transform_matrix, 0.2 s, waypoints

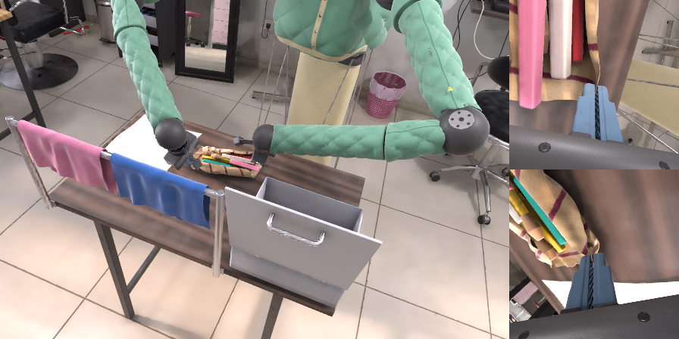R 699 -55 814, -45 -13 -89, 89 4 -45, 2. L 490 86 798, -48 -35 -81, -79 -23 57, 2. Camera 1330 587 1653, -62 -38 -69, -60 80 10
right matrix: -0.098 0.890 -0.446 0.699 0.990 0.042 -0.133 -0.055 -0.099 -0.454 -0.885 0.814; gripper: 0.002
left matrix: 0.385 -0.790 -0.477 0.490 -0.908 -0.231 -0.350 0.086 0.167 0.567 -0.806 0.798; gripper: 0.002

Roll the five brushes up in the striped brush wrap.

right matrix: -0.098 0.890 -0.445 0.699 0.990 0.042 -0.132 -0.055 -0.099 -0.454 -0.885 0.814; gripper: 0.004
left matrix: 0.364 -0.812 -0.456 0.498 -0.920 -0.239 -0.310 0.088 0.142 0.532 -0.834 0.813; gripper: 0.004
